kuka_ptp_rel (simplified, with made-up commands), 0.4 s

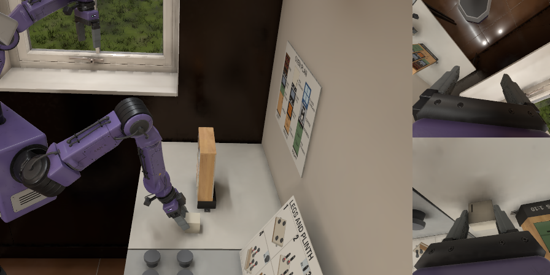R joints 129 22 1 114 -111 -36 152, 492 -385 39, 35 -36 -87, 72 69 0, 56. L joints 153 3 18 44 45 -143 67, 527 202 565, 0 0 -100, 0 100 0, 94. Torso joints 829. Base. Camera -315 -1151 1069, 65 56 -51, 67 -74 5

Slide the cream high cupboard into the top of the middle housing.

R: PTP_REL {A1 7.13, A2 -7.39, A3 2.44, A4 2.07, A5 16.03, A6 -0.17, A7 -7.97}
R: GRIP(45.7)
L: PTP_REL {A1 0.20, A2 0.16, A3 -0.04, A4 0.32, A5 -0.23, A6 0.26, A7 -0.26}
